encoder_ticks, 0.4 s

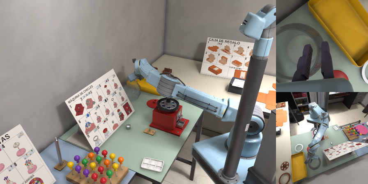R joints -50 76 -72 60 52 46 150, 794 260 140, 67 -12 -73, 13 -95 27, 19. Torso joints 510. Base. Camera -616 843 918, 80 -33 -50, -38 -92 0
1474,2908,1226,2736,2645,2574,3758,19,510,0,0,2048

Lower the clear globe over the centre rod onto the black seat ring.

1470,2926,1238,2745,2664,2546,3763,19,510,0,0,2048
